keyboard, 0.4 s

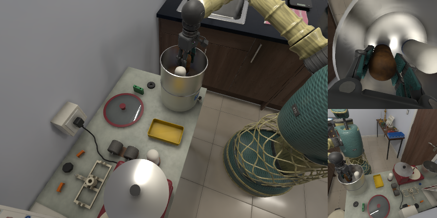R 109 563 638, -1 100 0, -70 0 -71, 50. Camera 805, 0 85 53, 100 0 0

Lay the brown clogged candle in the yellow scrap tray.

> r4 q45 x10
